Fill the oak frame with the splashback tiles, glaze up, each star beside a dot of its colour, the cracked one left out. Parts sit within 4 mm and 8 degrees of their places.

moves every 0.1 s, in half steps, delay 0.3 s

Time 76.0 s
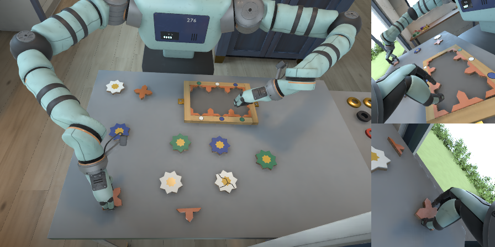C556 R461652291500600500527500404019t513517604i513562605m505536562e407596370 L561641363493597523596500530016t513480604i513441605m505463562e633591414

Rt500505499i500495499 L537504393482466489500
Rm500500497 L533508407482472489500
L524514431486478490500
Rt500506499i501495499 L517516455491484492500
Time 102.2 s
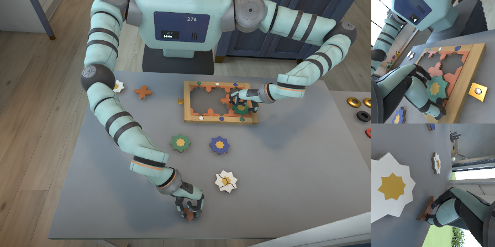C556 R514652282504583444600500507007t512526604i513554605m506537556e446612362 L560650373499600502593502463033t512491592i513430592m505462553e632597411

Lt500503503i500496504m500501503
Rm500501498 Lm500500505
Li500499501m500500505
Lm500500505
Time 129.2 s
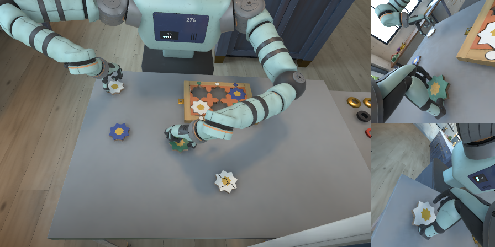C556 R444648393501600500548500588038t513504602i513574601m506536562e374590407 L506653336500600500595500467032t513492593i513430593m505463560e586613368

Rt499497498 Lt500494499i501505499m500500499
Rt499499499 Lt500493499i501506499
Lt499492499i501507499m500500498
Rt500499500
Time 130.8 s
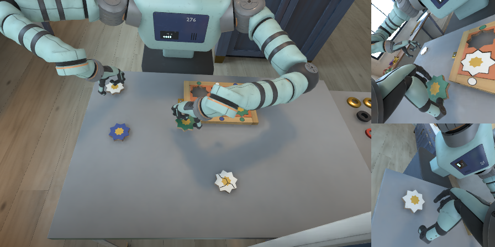C556 R449642376500600501576499565043t513501599i513577600m506536563e377590402 L512641355500600499581499441033t513491593i513430592m505462553e596606371

R524514417496554499500 L529514596504544499500
R518522438496540499500 L523518572504534499500
R514526458498528501500 L517522551502524499500
R509522476498516501500 L510518532502514499500
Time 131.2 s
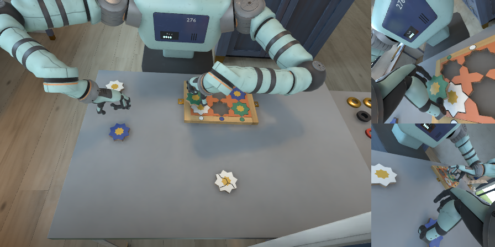C556 R454642355500600502596499528043t513501599i513577600m506536563e380593396 L519642377499600499556499417033t513491593i513430592m505462553e600607374

R505514490498508501500 L506512517
R502506499 L501506508500502500500
R501500502
L501496502
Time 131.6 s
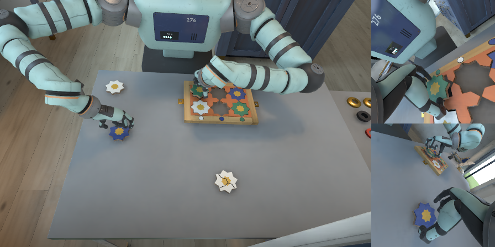C556 R457648344500600501600500505043t513501599i513577600m506536563e383597391 L523647389500600500539500408033t513491593i513430592m505462553e601611375

hold
R501498502
R501504502 L503498501503500497500
R501512502 L503500503505502496500
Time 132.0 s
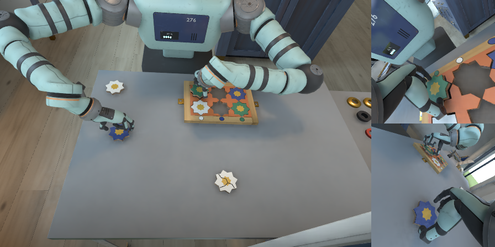C556 R457649344500600500600500504043t513501599i513577600m506536563e383597391 L523648390500600500538500408033t513491593i513430592m505462553e601611375

R501514502 L501502504
R501514502t500502498i500498497 L501504502502500499500
R501508502t500505494i500495494 L501504502
R503502501t500505494
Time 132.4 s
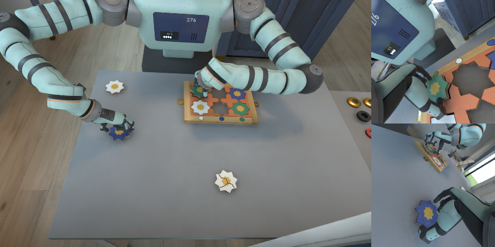C556 R457652344500600500600500504043t513501599i513577600m506536563e383598391 L523648390502600502537501407033t513491593i513430592m505462553e600611374

Rt500504495i500496494 L501500502
R501498504t500504496i500496496
Rt500503501i500496500m500500499
Rt500503502i500497502m500500498
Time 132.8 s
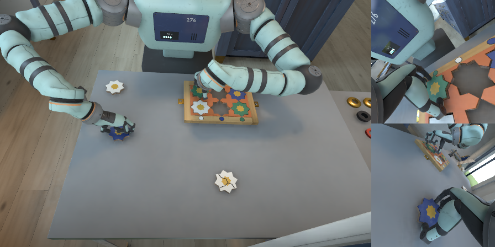C556 R457653344500600500600500504035t513506593i513572594m506536563e383599391 L523649390502600503538502407033t513491593i513430592m505462553e600612374

Rt500504500i500495499
Rt500505498m500500498 L501498502
Rm500500498 L501500502t500491498i501509498
Ri501495498 Lt500497500i501503500
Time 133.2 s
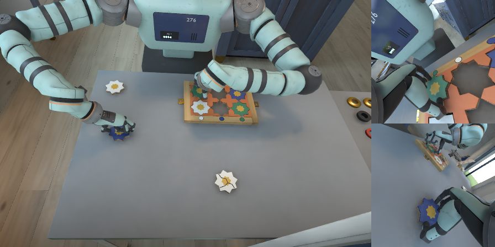C556 R457653344500600500600500504032t513508594i513570594m506536561e383599391 L523649390502600503538502407033t513491593i513430592m505462553e600612374

Rt500506499 Lt500501501i500500501
Ri501493498m500500498 L501494502t501502502i500498502
Rt500507499 Lt500503502i500497503
Rt500508499i501492498m500500498 Lt500503503i500497503m500501503
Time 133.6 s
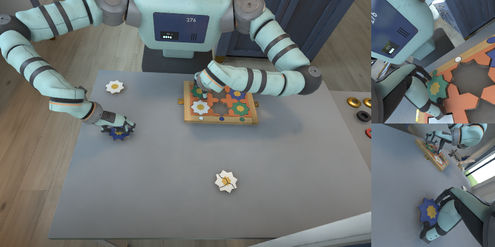C556 R457653344500600500600500504032t513508592i513570592m506537559e383599391 L523650390502600503538502407033t513492593i513430593m505462553e600612375

Rm500500498 Li500498502m500501506
Rt500509499i501491498m500500498 Lt500501501m500501507
Rt500510499i501490498m500500498 Lm500500505
R501494502t500511499m500500498 L503496501m500500503
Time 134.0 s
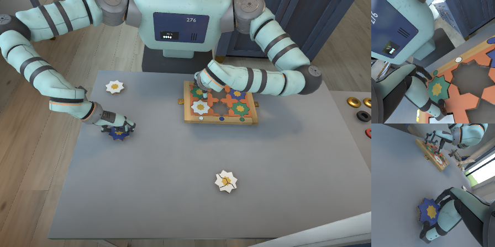C556 R457653344500600500600500504032t513508592i513570592m506537557e383599391 L523649390502600503538502407037t513495595i513427596m505463554e600612374

R501482502 L503486503t500501500
R503468501m500501498 L503474501t500503502i500497503m500500501
R510454505499502498500t500510498 L503462495500496500500t500503504i500496504m500500501
R520448510 L509458482500490500500t500503503i500497503m500500501
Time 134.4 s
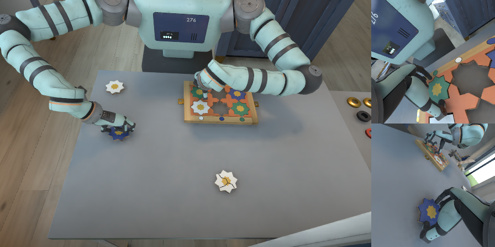C556 R457652344500600500600500504032t513509592i513570592m506537555e383598391 L524648390502600503538502407038t513495596i513427596m505463560e600611374

R548458518500506500500e513480483 L523466455498474501500m500500501
R581474529500510500500e526484469 L536478423498458501500m500500501
R608486536500514500500 L550490395498444501500
R625492543500516500500 L557494378498436501500
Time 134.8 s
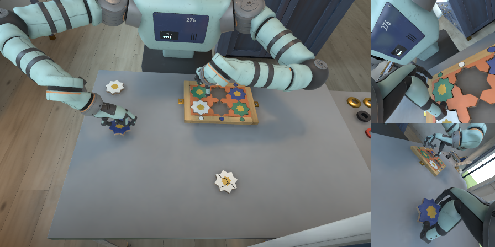C556 R462643346501600500600499502033t513509592i513570592m506538553e384594390 L525641384501600502547501412043t513498599i513423600m505463562e604605376

R631496548500518500500 L558498374498432501500
R632496550499518498500 L557498377496432499500
R632496550499518498500 L550498389496438499500
R631498548499518498500 L543496406496448499500
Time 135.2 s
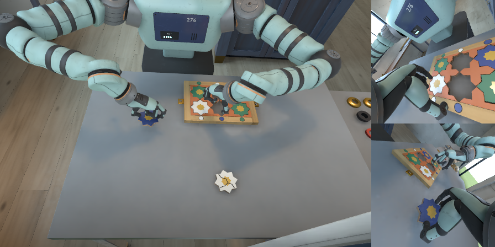C556 R488642354500600500599500490033t513509592i513570592m506538553e396592378 L537639359500600503581502441043t513499599i513423600m505464562e613603383

R629498549499518498500 L534498428497460499500
R624500546499518498500 L522498451497472499500
R612506541497516499500 L510498472497484499500
R596512536497512499500 L503498489497492499500
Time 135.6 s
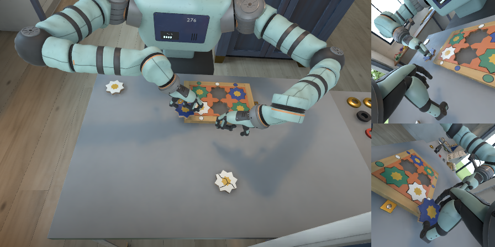C556 R517642364500600500597500477033t513509592i513570592m506538553e421590364 L546639338499600501597501477043t513499599i513423600m505463562e615602385

R570516528499510498500 L499496498
R549520520499508498500
R526518510
R510512505 L496498501
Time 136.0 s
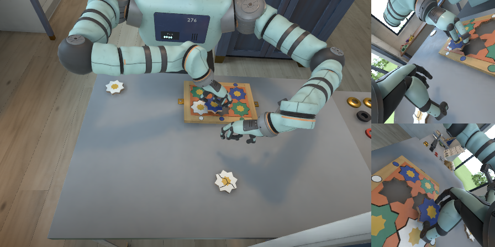C556 R538645371499600500595501467033t513509592i513570592m506538553e445590360 L548640333500600500599500485043t513499599i513423600m505463562e614602384

R503504503
hold
hold
hold
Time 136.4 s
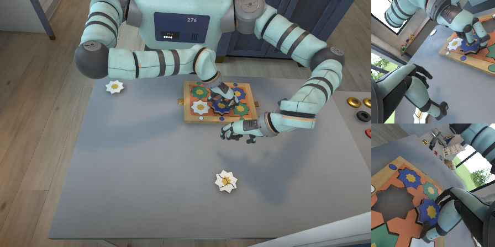C556 R542648372500600500594500466033t513509592i513570592m506538553e449593360 L548640333500600500599500485043t513499599i513423600m505463562e614602384

hold
hold
R494496502 L497496503
L495496504
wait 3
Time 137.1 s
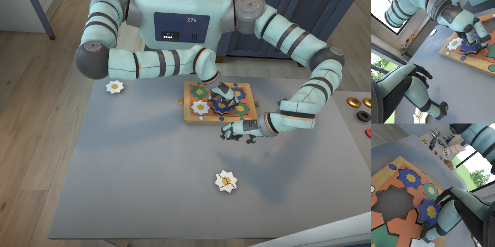C556 R542648372500600500594500466033t513509592i513570592m506538553e449593360 L548640333500600500599500485043t513499599i513423600m505463562e614602384

R499500503500502500500
hold
R496502501
R496502501
R498502501
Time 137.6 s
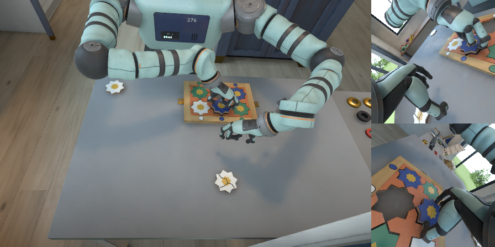C556 R542648372500600500594500465033t513509592i513570592m506538553e449593360 L547640334500600500599500485043t513499599i513423600m505463562e614602384

R499502503
hold
hold
hold
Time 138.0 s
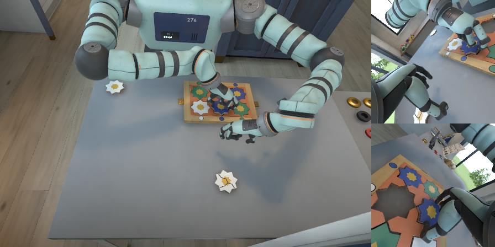C556 R542649372500600500594500465033t513509592i513570592m506538553e449594360 L547640334500600500599500485043t513499599i513423600m505463562e614602384

R499500503t499510498i502490499m500500499
Rt499507498i501492499
Rt500502500i501497500m500501500
Rt501499501i499500500m500500501
R498494501t502498501i500501501
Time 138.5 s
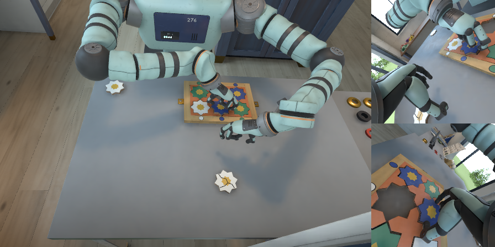C556 R542650372500600500594500465032t513509592i513570592m506538553e449594360 L547639334500600500599500485043t513499599i513423600m505463562e614602384

Rt501497503i499503503
Rt500497503i500504504m500499503
R497496503t499497503m500499506
Rt499498501m500499506
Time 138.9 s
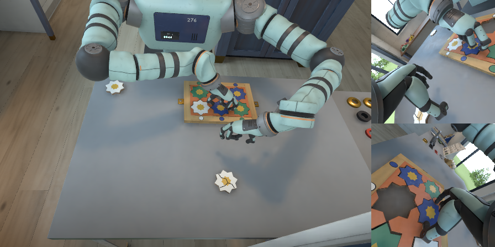C556 R542650372500600500594500465034t513508593i513571593m506538553e449594360 L547639334500600500599500485043t513499599i513423600m505463562e614602384

hold
R499496503 L499492503
R499488503 L499476503
R497478503t500497503i500502503m500500501 L499456503
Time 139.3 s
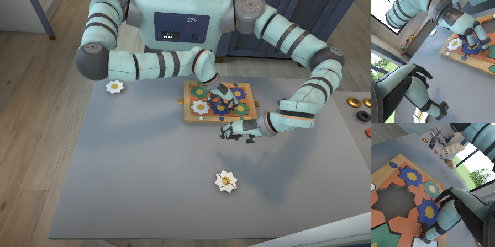C556 R542649372500600500594500465038t513505596i512574597m506536558e449594360 L547640334500600500599500485043t513499599i513423600m505463562e614602384

R490470503500498500500t500497504m500500502 L499438503
R479464507500492500500i500502503 L497432503
R451470512499480498500t500499501 L496450501
R421482517500468500500 L498472501
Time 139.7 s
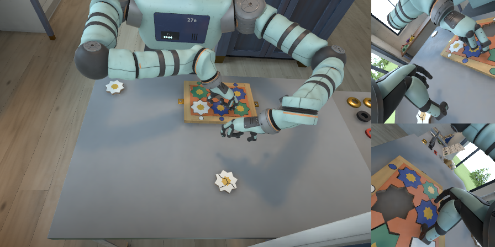C556 R541647372500600500594500465041t512503597i512576598m506536560e448591360 L548633334500600500599500485043t513499599i513423600m505463562e614598384

R394492522501456502500 L496488501
R376496525502448499500
R368498528502446499500
R368498528501446502500e373518549
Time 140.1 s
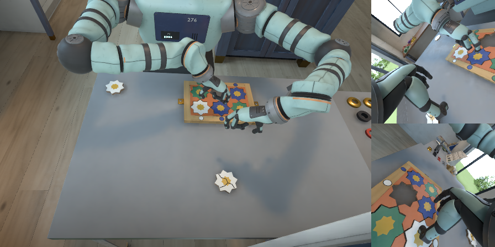C556 R529642375500600499598500483043t513501599i512577600m506536562e431590361 L548625333500600500599500485043t513499599i513423600m505464562e613595383

R369498530501444502500
R369498530501444502500
R370498527501444504500
R370498527503444503500
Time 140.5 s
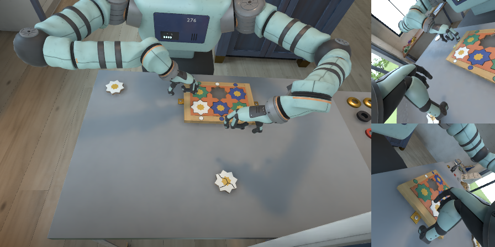C556 R501642381501600499597499523043t513501599i512577600m506536562e402593373 L547624333500600500599500485043t513499599i513423600m505463562e614595383

R373500529503444501500
R375502528501446502500
R388508524501452504500
R406516520501458504500
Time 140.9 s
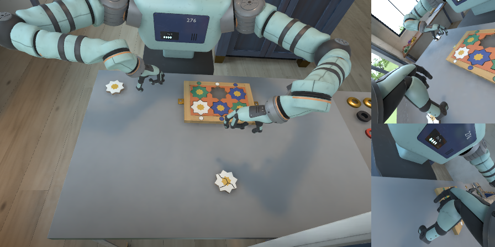C556 R472641387501600500580499560043t513501599i512577600m506536562e383592391 L547624333500600500599500485043t513499599i513423600m505463562e613595383

R428522517501468504500
R449526512501478502500
R471522507501486502500
R485514505
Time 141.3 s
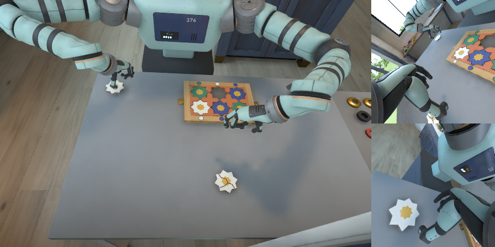C556 R450644392501600500556500583043t513501599i512577600m506536562e376589405 L547624334500600500599500485043t513499599i513423600m505464562e613595383

R495506504501498502500
hold
hold
hold
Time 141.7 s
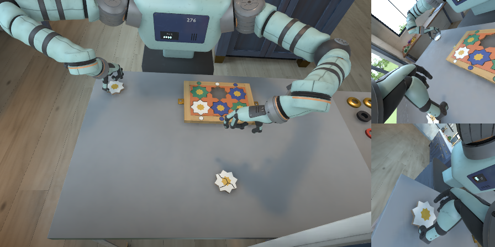C556 R444649393500600500549499587043t513501599i512577600m506536562e375589407 L547624333500600500599500485043t513499599i513423600m505464562e613595383

hold
L503496503
R503498501
hold
L501498502
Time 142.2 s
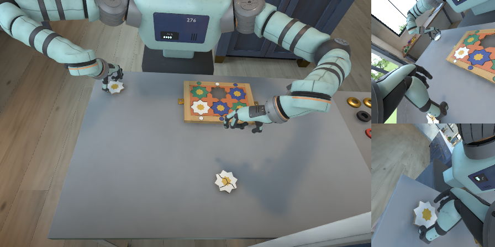C556 R444649393500600501548499588043t513501599i512577600m506536562e375589407 L547624333500600500599500485043t513499599i513423600m505463562e613595383

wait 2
R501504502
R498512501
R498514501
R501512502t500502498i500497497
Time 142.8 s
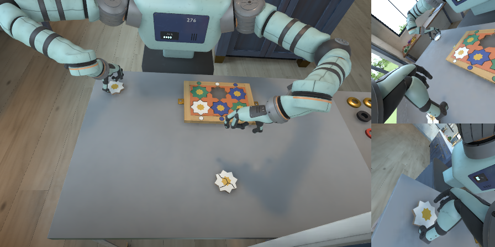C556 R444649393500600501548500588043t513501599i512577600m506536562e375589406 L547624333500600500599500485043t513499599i513423600m505463562e614595384

R501508502t500506494i500495494
R501504502
Rt500504495i500496494
Rt500502498i500497497
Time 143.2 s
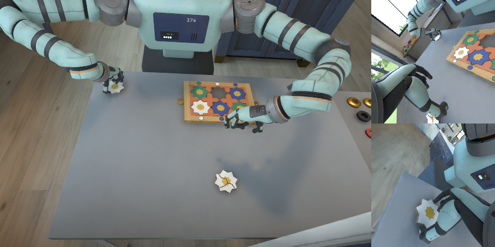C556 R444653393500600501548499588041t513502598i512575599m506536562e375591406 L547624333500600500599500485043t513499599i513423600m505463562e614595384

Rt500507502i501492500m500500499
Rm500500498
Rt501504502i501496501m500500497
Rt501505498i501495498
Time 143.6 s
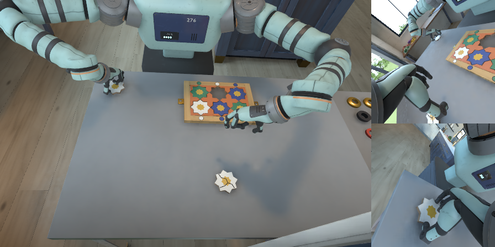C556 R444653393500600501548499588034t513507593i512571592m506536562e375592406 L547624333500600500599500485043t513499599i513423600m505464562e614595384

Ri500496497
Rt500504498
hold
hold
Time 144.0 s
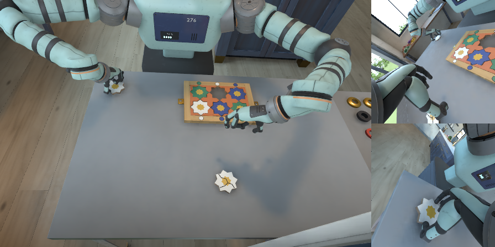C556 R444653393500600500548500588032t513508594i513570593m506536559e375592406 L548624333500600500599500485043t513499599i513423600m505464562e614595383

R501484502
R501468502i501496500
R507454502t500505499i501495499
R520448502500504500500t500506499m500500499
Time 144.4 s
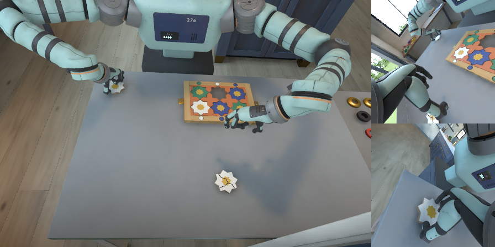C556 R444652393500600501548499588032t513508593i513570592m506536559e375591406 L547624333500600500599500485043t513499599i513423600m505464562e614595384

R549460501500510500500i500494499e516496465
R578474500500514500500t500507499i501493499m500500498e533512435
R603486500500518500500t500508499e549526413
R621496499499522498500t500509498i501492498m500500498e567534401
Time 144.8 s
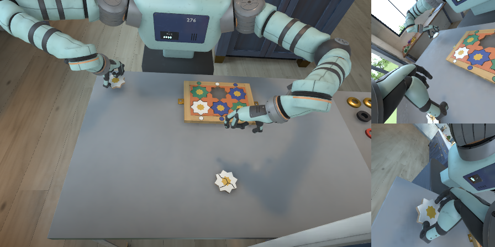C556 R450643393500600500551500586032t513508593i513570592m506536558e376588403 L547624334500600500599500485043t513499599i513423600m505464562e614595384

R628498501499526498500i501491498
R631498502499526498500t500510498i501490498m500501498
R631496502499526496500
R631496502499526496500t501511498i502489497m500501498
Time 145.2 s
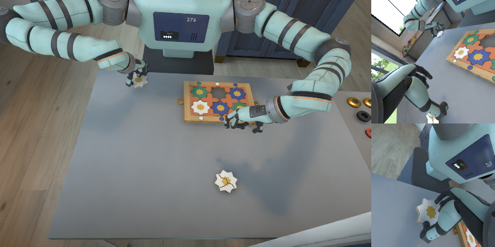C556 R471642392499600500562500578032t513509593i513570592m506536556e386592388 L547625333500600500599500485043t513499599i513423600m505464562e614594384

R630498500499526496500
R630498500499524496500
R628498501499524498500
R622500500499524498500
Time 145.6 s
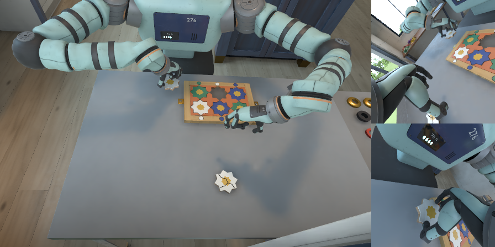C556 R502641391499600500577501563033t513509592i513570592m506538554e415596366 L548624333500600500599500485043t513499599i513423600m505464562e614594384

R609506500499522496500t500511498m500500499
R593512501499520496500
R570518503499514496500
R549522501499510496500
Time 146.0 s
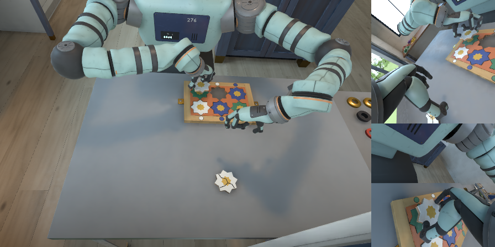C556 R529642391499600501587501549033t513509592i513570592m506538554e440594360 L548624333500600500599500485043t513499599i513423600m505464562e614594384

R527518500
R511512501499504498500
R503506501
hold
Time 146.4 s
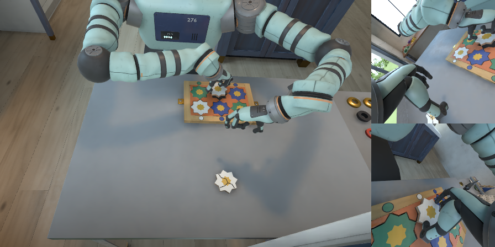C556 R541647390500600501590500543033t513509592i513570592m506538553e451596360 L548624333500600500599500485043t513499599i513423600m505464562e614594384

hold
hold
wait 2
R497496503
hold
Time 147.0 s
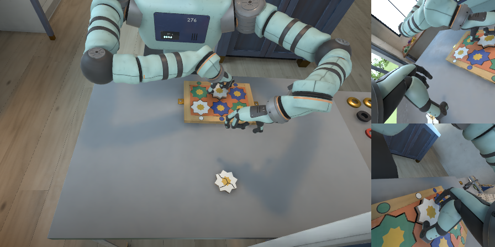C556 R541648390500600500591500542033t513509592i513570592m506538553e451597360 L548624333500600500599500485043t513499599i513423600m505464562e614594384

hold
R498498501
hold
R499500503
R499502503
R499504503
R499502503e500498500
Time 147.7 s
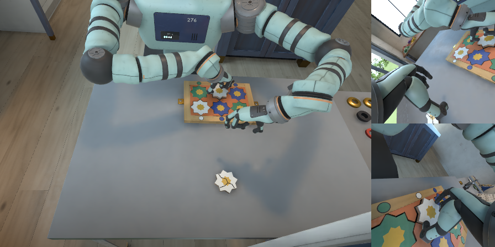C556 R541648390500600500591500542033t513509592i513570592m506538553e451597360 L548624333500600500599500485043t513499599i513423600m505463562e614594384

hold
R496498501
hold
hold
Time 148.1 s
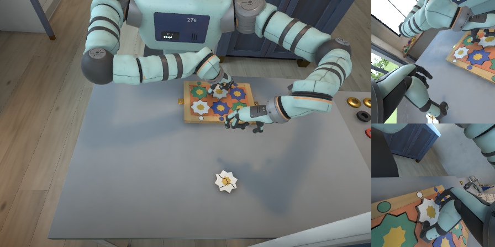C556 R542649390500600500591500542033t513509592i513570592m506538553e451597360 L548624333500600500599500485043t513499599i513423600m505464562e614594384

R499498503
R499500503t500508499i500492499
Rt500503500i500497500
R499496503t500499501i500501501
R499494503t502498502i501502502
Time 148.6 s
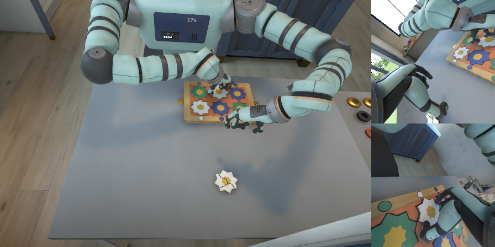C556 R541650390500600501591500542033t513509592i513570592m506538553e451597360 L548624333500600500599500485043t513499599i513423600m505464562e614594384

Rt500497502i500503503
Rt500497503i500503503m500499503
Rt499498502m500499506
Ri500501501m500499507
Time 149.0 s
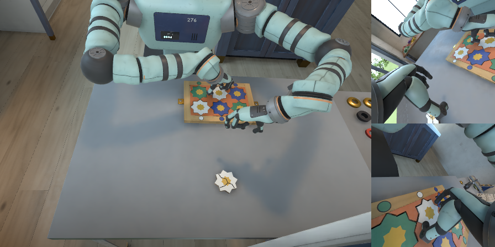C556 R541649390500600500591500542035t514507594i513572595m506538553e451597360 L548624333500600500599500485043t513499599i513423600m505463562e614594384

hold
R497492503m500500503
R497466503
R496438501m500500501
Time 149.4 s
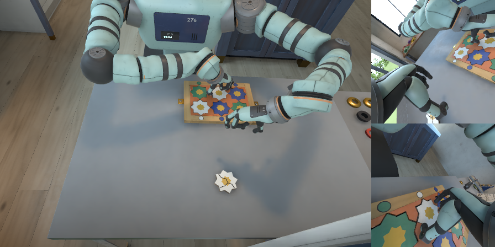C556 R541649390500600500591500542037t513505596i513574596m506536560e451597360 L548624333500600500599500485043t513499599i513423600m505463562e614594384

R491408499498502501500m500500501
R481394494500506500500
R455416479500514500500m500500501
R425448463500522500500
